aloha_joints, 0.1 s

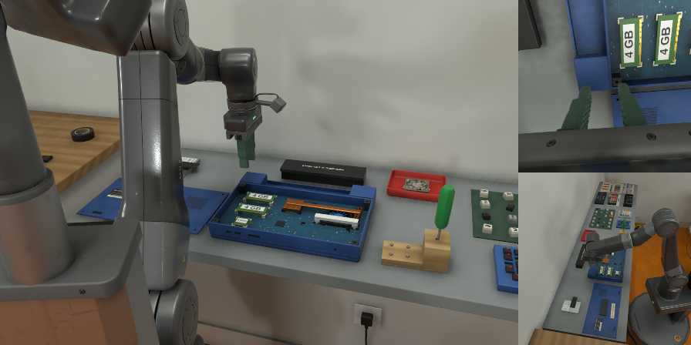R joints 8 30 78 -1 72 102, 548 -133 921, 0 -1 -100, -94 33 0, 32. Torso joints 326. Base. Camera -486 -192 1438, 88 3 -47, 0 -100 -5
[0.132, 0.528, 1.354, -0.009, 1.262, 1.780, 0.29, 0.326, 0.000, 0.000, 0.000]

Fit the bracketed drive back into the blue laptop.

[0.052, 0.583, 1.272, -0.004, 1.286, 1.858, 0.29, 0.326, 0.000, 0.000, 0.000]
